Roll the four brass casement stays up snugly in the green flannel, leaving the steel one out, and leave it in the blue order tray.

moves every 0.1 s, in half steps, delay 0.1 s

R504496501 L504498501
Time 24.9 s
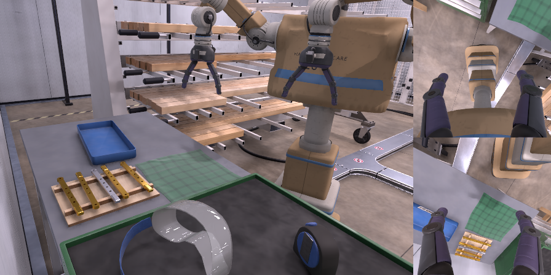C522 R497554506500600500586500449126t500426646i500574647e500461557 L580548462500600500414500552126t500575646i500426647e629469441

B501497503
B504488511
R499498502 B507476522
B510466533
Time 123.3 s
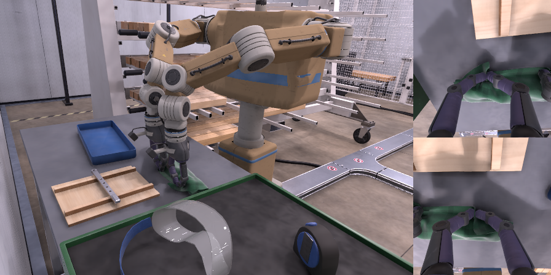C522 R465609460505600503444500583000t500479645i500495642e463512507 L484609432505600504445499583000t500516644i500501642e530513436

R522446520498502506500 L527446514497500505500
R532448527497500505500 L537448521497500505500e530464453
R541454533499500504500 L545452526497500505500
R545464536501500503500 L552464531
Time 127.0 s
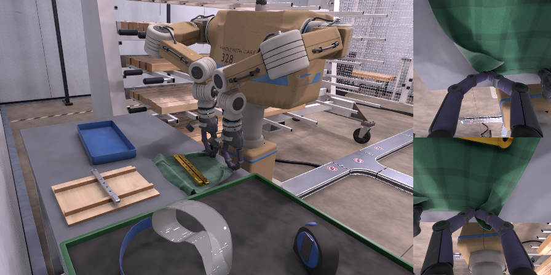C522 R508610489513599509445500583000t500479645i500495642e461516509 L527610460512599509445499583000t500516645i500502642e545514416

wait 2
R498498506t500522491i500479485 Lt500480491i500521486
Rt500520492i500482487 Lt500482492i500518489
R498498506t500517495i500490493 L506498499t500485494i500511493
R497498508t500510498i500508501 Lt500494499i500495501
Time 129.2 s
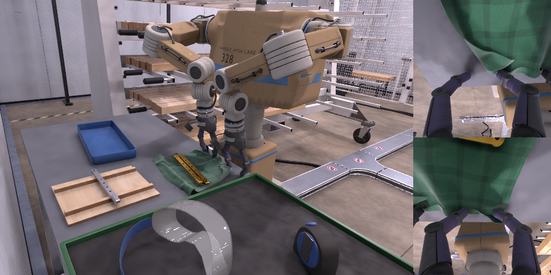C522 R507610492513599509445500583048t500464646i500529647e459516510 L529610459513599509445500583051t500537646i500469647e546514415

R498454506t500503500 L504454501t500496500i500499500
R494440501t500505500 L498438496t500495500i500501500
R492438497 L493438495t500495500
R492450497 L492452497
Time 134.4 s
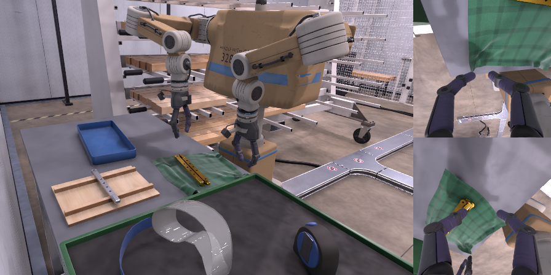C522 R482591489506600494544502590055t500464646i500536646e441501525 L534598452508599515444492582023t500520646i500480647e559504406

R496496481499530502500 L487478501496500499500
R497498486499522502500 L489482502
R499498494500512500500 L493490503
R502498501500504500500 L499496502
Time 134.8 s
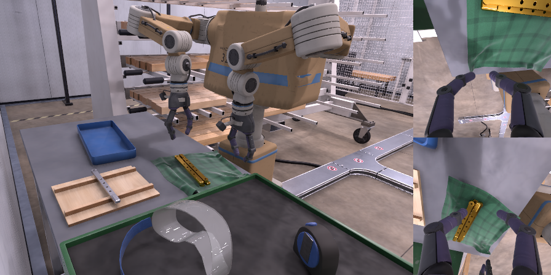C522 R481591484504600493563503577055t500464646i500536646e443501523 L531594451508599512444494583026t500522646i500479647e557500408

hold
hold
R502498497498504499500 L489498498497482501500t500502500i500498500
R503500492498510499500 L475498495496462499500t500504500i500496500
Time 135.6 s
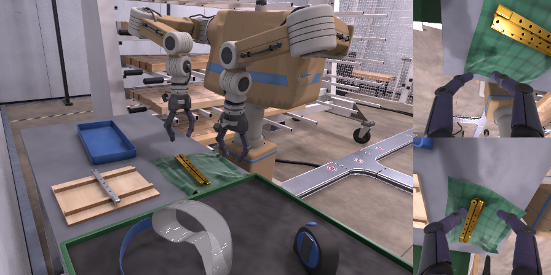C522 R481592481504600493571502570055t500464646i500536646e445502522 L523594449506599511419498558034t500526646i500475647e554501409

R505502489500514500500 L460498492494440501500e486502510
R505504489500514500500 L458498490494438501500t500505500i500495500
R506504487500514500500 L458498490497440501500
R505502486499516497500 L461500490497440501500t500505500i500495500
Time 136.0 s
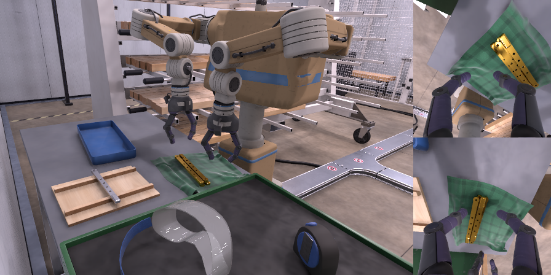C522 R482593478504600493578501562055t500464646i500536646e447503519 L514594446502600509401500515043t500530646i500470647e551502411

R505502486499516497500 L461500490497438501500
R505504489500514500500 L460498492499442502500t500504500i500496500
R507502490500512500500 L466498493499448502500
R506500492500510500500 L473500493499458502500
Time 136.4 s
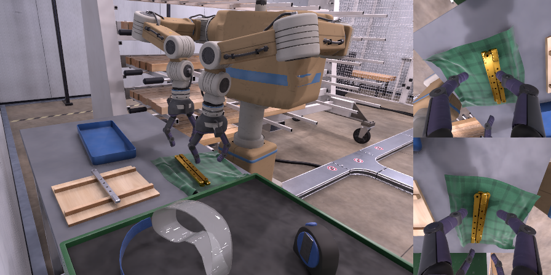C522 R483594474504600493585500553055t500464646i500536646e449505517 L504595444498600508405500470053t500535646i500466647e548505413

R502500497 L485498497502476501500
hold
hold
hold
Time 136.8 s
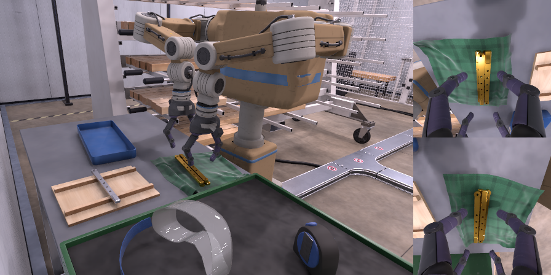C522 R484595473504600493587500549055t500464646i500536646e450506516 L500595442496600508413500451055t500537646i500464647e547506414

R503516499500502500500 L498516503
R503536495 L495538507497502501500
R503548492500502500500 L495550507
R503552495498504499500 L494552508500502500500
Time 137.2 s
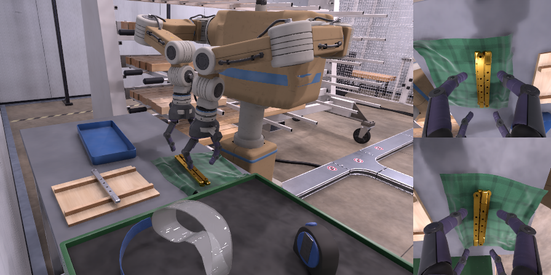C522 R484599472504600493588500548055t500464646i500536646e451508515 L500599443496600508412500452056t500537646i500464647e546509415

R504546498 L497544505
R502534501 L499534504t500499500i500501500
R502516504499500502500t500503500i500494499 L503518502499502502500t500496499i500506499
R502502504t500504500i500495500 L503502502t500495500i500505500
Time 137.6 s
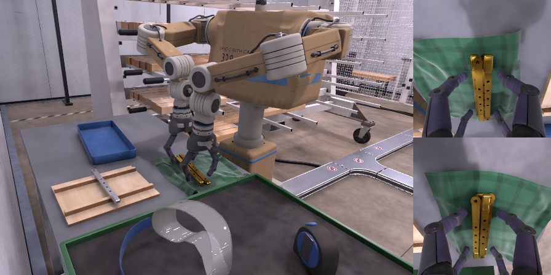C522 R484609471505600493588499547055t500464646i500536646e453516515 L499609444497600508412501453055t500536646i500464647e544516417

Rt500504500 Lt500498500
R503496502t500502500i500497500 L503496502t500494499i500508499
R504498505t500505500i500492499 Lt500499500i500502500
Rt500501500i500499500 L502498504t500495499i500506499
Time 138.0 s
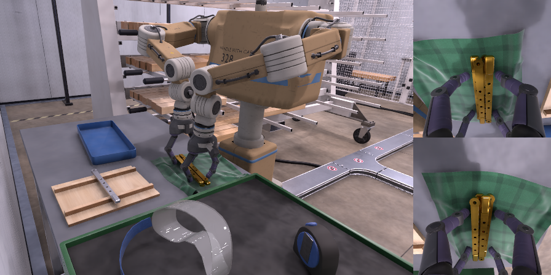C522 R485610471504600492588500547046t500468646i500530646e453516514 L499610444496600508411500453042t500530646i500472646e545516417

Rt500504499i500495499 Lt500493499i500510498
Rt500506499i500491498 L502496504t500491498i500513497
R502496501i500491498 L503496502t500494499i500508498
Rt500506499i500490498 Lt500494499i500509498
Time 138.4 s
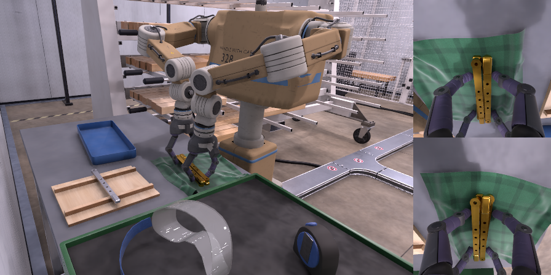C522 R485610472504600492588500547037t500472645i500526646e453516514 L499610444496600508411500453032t500526645i500477645e545516417

Rt500505499 Li500508498
R502498504t500508498i500491498 Lt500494499
Ri500491498 Lt500501501i500497501
Rt500507499
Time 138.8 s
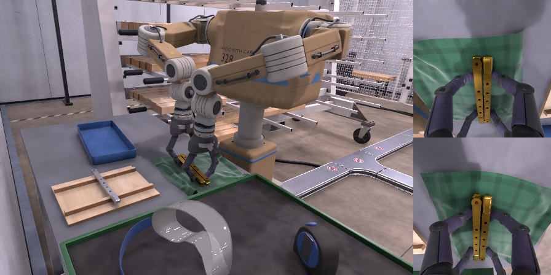C522 R485610472504600492588500547031t500475645i500522645e453516514 L499610444496600508411500453031t500525645i500477646e545516417

Rt500499501i500503501 Li500497501
L502498504i500498501
Rt500499501i500503502 Li500499500
Ri500502501 Lt500499500i500501500
Ri500500501
Rt500501500i500499499
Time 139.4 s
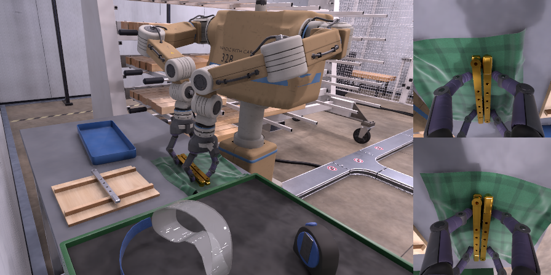C522 R485610472504600492588500547036t500473646i500526647e453516514 L500610444496600508411500453036t500526646i500474647e545516417

hold
Ri500498499
Rt500501500
R502496501
Rt500501500
Li500502499
Rt500501499i500499500
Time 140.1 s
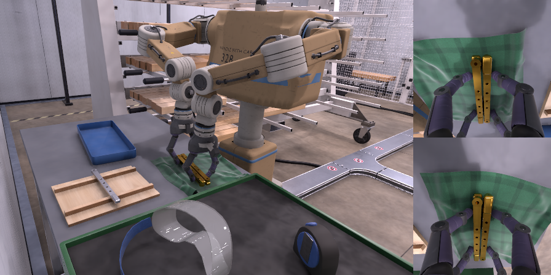C522 R485610472504600492588500547035t500474647i500525646e453516514 L500610444496600508411500453034t500526646i500475647e545516417

hold
Rt500498499i500502500 Lt500502500i500498500
Rt500497500
Ri500502500 L502496501i500497500
Ri500501500 Lt500501499
Rt500497500i500504500 Lt500504499i500496500
R501496503t500497500
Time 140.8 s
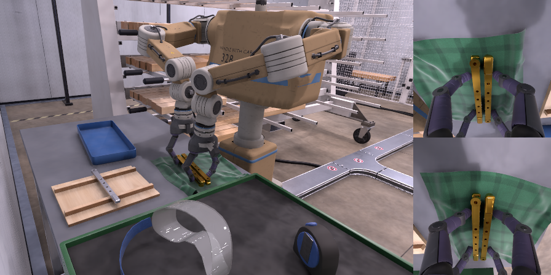C522 R485610472504600492588500547040t500471646i500528647e453516514 L500610444496600508411500453039t500528646i500472646e545516417

R499492502t500496500i500505500 L502492501t500503500i500496500
R497474501500494500500t500498500i500502500 L498472499500504500500i500498500
R496454499499486502500 L497454498499510502500i500499500
R489456498498468506500 L492456494495526504500
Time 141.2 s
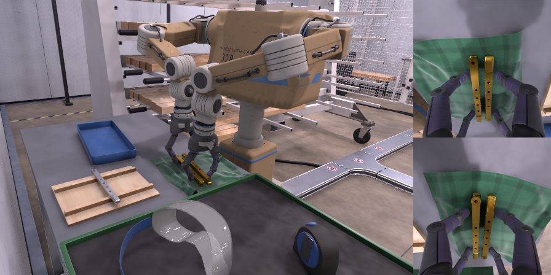C522 R485608472504600492588500548048t500468646i500532647e452514515 L499608444496600508411500455047t500532646i500468646e545515416

R482468495500450510500 L488468492494544505500
R477480494500440510500 L487480491491552506500e489468509
R477486494500440510500e509470494 L488486489489552505500e489474512
R479490495500440510500 L488488489489552505500e490480508
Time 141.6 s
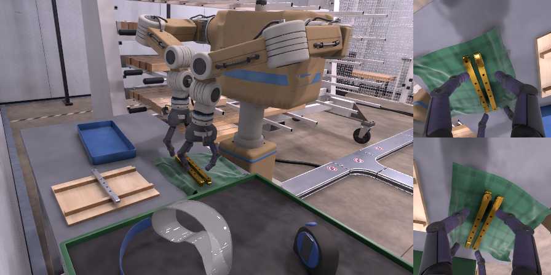C522 R480601470500600493562505578048t500468646i500532647e453505514 L496601441494600504401494487047t500532646i500468646e543506417

R480490494502440511500 L488488489489552505500
R480488494502440511500 L487490491491550503500
R478488492502440511500t500499500 L488488489491550503500t500501500i500499500
R479490495502440511500 L488488489489552502500
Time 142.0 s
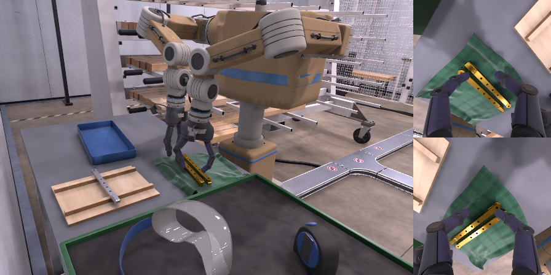C522 R476599468496600493526508596048t500468646i500532647e455501513 L494599439492600500403492522047t500532646i500468646e542503419

R477488494502438511500 L488488489487552501500
R479488495505438511500 L487490491488552499500
R479488495506440512500i500501500 L488490489488552499500
R482490495506448509500 L490490490490544500500
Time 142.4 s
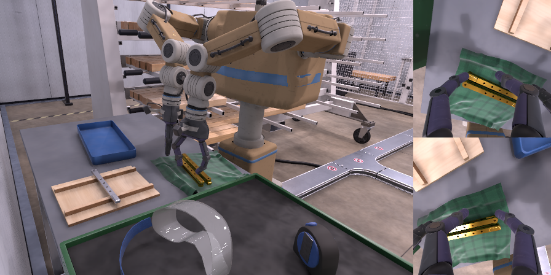C522 R471597467491599493479505598049t500467646i500532647e457497512 L491597436490599495419495558049t500533646i500467646e540499421

R486492495504456508500 L490490493490536500500
R492494497502472504500 L495492497493522500500
L500496500498508499500
L502498501500502500500
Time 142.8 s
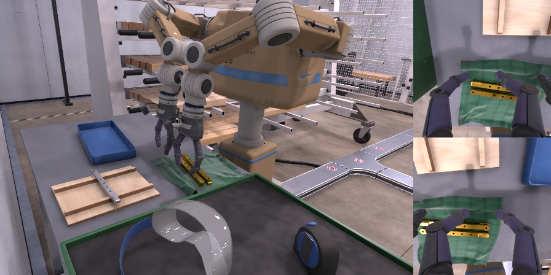C522 R468596465488599493449500586050t500467646i500533647e459494511 L488596434489599491437500578049t500533646i500467646e539497423

hold
R501500503 L501500503
R498518503 L499518502
R495542504e496542495 L498540499
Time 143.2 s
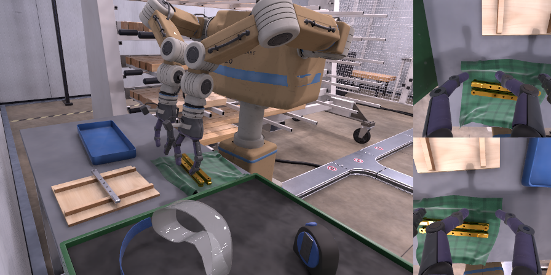C522 R467596465488599493449500586050t500467646i500533647e459495511 L488597434489599491438500578049t500533646i500467646e538498424

R494552501e496556495 L496552495
R493552500499500502500 L495552494
R493542500e501546498 L495540497
R494528498e499538502 L495528497
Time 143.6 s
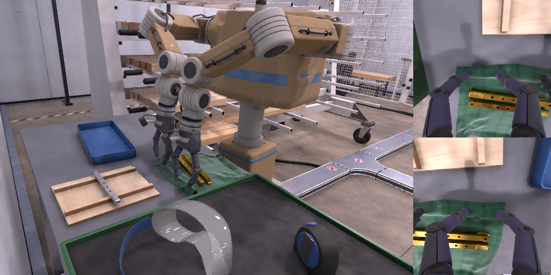C522 R466608465488599494449499586050t500467646i500533647e458506510 L487608432489599491438500578049t500533646i500467646e536506425

R489512495 L490514493499504502500
R487504491 L485504490500508500500
R485502490 L484502489500512500500
R485502490 L485502487499512502500t500501501i500499501
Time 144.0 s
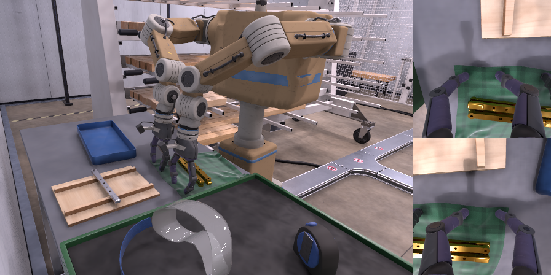C522 R464610463488599493449499586049t500467646i500533646e459509510 L485611431489599492440500580048t500533646i500468646e535508427

R489502495 L490500490
L495500497500502500500i500498501
Ri500501501
Li500498501
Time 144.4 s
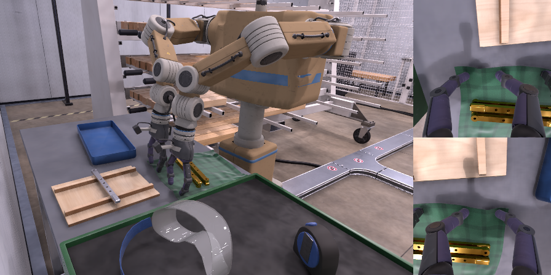C522 R462611462488599493449500586049t500467646i500533646e459509509 L482610429488599492444500583048t500533646i500468646e534509428

R497502501t500499500
R491502496 L497502498i500498501
R484502491500498500500t500499501 L492502494
R481502489498496499500t500499501e499516497 L491502492i500497501
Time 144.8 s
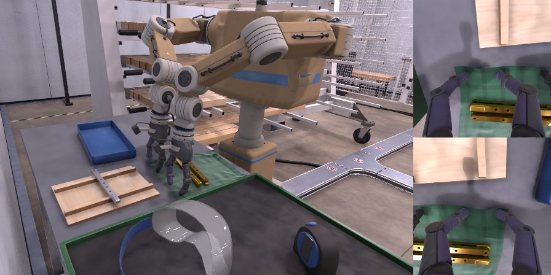C522 R460611461488599493449499586049t500466646i500532646e459509509 L482610429489599492444500583049t500533646i500468646e534509428

R481502489497496501500i500502502e499518502 L491502492t500502500e498518503
R481502489e503516499 L488502492
R482502488500498500500e509516497 L490502493t500501500
R488502492i500502501e507514497 L493502495
